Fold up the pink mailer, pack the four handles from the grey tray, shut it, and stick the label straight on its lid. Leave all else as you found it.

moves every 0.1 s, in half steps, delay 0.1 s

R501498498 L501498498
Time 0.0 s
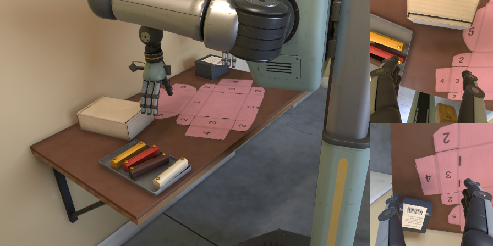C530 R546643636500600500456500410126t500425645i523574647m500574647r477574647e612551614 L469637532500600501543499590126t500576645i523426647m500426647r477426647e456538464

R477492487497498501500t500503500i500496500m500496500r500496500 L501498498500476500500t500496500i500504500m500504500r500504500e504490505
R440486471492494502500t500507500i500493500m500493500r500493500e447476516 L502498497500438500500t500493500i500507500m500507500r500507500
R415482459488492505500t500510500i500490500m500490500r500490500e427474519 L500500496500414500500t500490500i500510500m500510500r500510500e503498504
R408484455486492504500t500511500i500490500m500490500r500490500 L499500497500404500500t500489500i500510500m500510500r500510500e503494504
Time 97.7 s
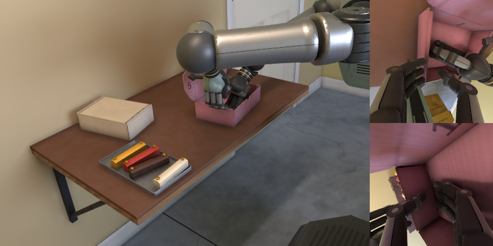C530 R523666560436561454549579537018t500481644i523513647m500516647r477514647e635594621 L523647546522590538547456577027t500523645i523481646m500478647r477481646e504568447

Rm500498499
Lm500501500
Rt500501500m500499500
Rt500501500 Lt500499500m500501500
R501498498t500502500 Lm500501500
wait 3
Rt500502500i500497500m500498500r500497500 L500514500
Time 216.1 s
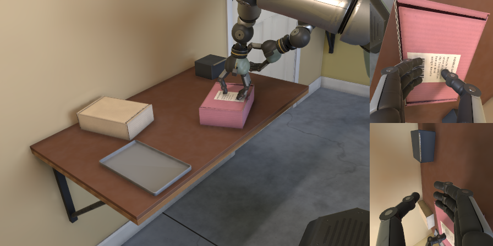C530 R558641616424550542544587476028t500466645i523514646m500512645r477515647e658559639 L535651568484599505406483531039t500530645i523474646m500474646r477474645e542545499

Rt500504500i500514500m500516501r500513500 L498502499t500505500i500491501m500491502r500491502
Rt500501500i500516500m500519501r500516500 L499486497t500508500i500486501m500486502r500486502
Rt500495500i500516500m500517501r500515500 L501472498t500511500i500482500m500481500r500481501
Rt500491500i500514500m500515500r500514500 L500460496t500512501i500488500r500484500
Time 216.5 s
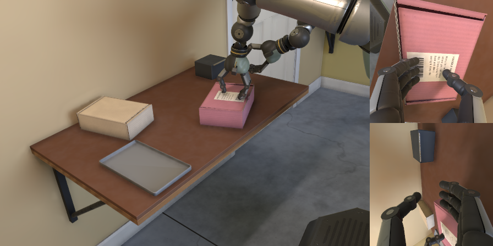C530 R558641616424550542544587476037t500469645i523525646m500524646r477525647e658560639 L535650568484599505406483531048t500533645i523467647m500467647r477468647e542544499

Rt500488500i500513500m500513500r500513500 L489458471t500509500i500495500m500494499r500494499
Rt500490500i500510500m500510500r500510500 L471458438m500500499r500500499
L457462417i500501500m500502500e474466424
L456464411
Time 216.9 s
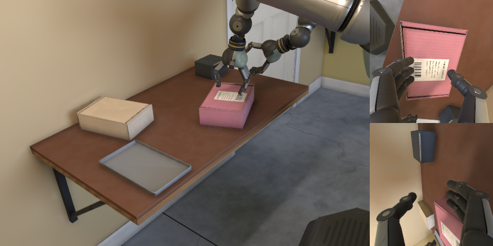C530 R558641616424550542544587476065t500458645i523541646m500541647r477541647e658559639 L531640560483598505407482531070t500544645i523456647m500456646r477456647e540538492

L459464413
L461462414
L458462415
L458464415
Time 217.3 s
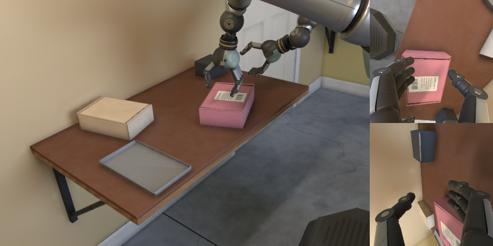C530 R558641616424550542544587476069t500456645i523543646m500542647r477543647e658559639 L522632541483598506407482531070t500545645i523457647m500457647r477456646e535532472

L470474435
L484484463e502490471
L494494485
hold
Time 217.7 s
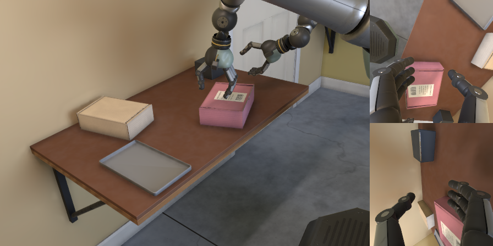C530 R558641615424550542544587476069t500456645i523543646m500542647r477543647e658559639 L516628530483598506407482531070t500545645i523457647m500457647r477456646e534529458

L501498498
L501498498
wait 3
R504498497
hold
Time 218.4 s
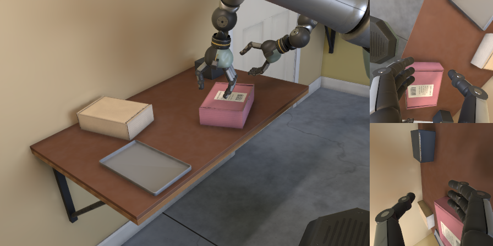C530 R558641616424550542544587476069t500456645i523543646m500542647r477543647e658559639 L516628530483598505407482531070t500545645i523457647m500457647r477456646e535529458

hold
hold
hold
hold
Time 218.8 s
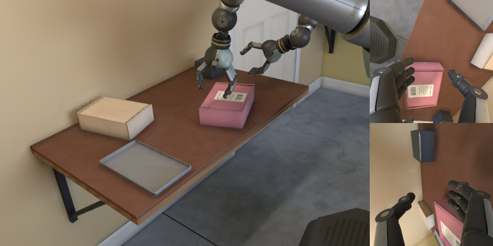C530 R558641615424550542544587476069t500456645i523543646m500542647r477543647e658559639 L516628530483598505407482531070t500545645i523457647m500457647r477456646e535529458

hold
hold
hold
hold
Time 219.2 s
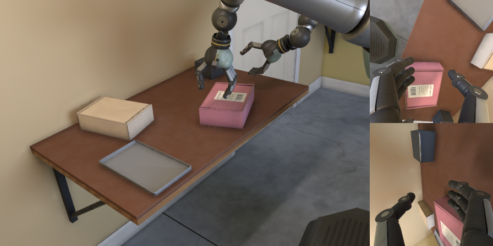C530 R558641615424550542544587476069t500456645i523543646m500542647r477543647e659559639 L516628530483598505407482531070t500545645i523457647m500457647r477456646e535529458

done
